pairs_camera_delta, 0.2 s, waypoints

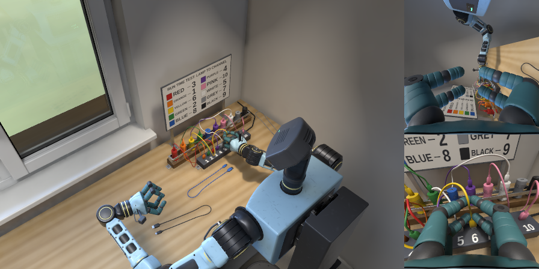R 124 8 1698, -52 -42 74, 85 -32 41, 0, tips 19 -7 130, 19 4 131, -19 8 130, -19 -8 131. L -136 224 1254, 91 -30 28, 9 81 58, 20, tips 19 18 109, 19 -18 109, -19 -18 109, -19 19 109. Base. Camera 1294, -2 -71 -70

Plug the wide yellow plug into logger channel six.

R: position x=+0 y=+8 z=+9 rotation rx=+0.2 ry=-0.2 rz=-0.6 grip=+1 thumb thumb_x=+0 thumb_y=+9 thumb_z=-4 index index_x=+0 index_y=-16 index_z=-9 middle middle_x=+0 middle_y=-15 middle_z=-8 ring ring_x=+0 ring_y=+16 ring_z=-8 | L: position x=+0 y=+0 z=+0 grip=+1 thumb thumb_x=+0 thumb_y=+0 thumb_z=+0 index index_x=+0 index_y=+0 index_z=+0 middle middle_x=+0 middle_y=+0 middle_z=+0 ring ring_x=+0 ring_y=+0 ring_z=+0 | base forward=+0 left=+0 turn_left=+0.0
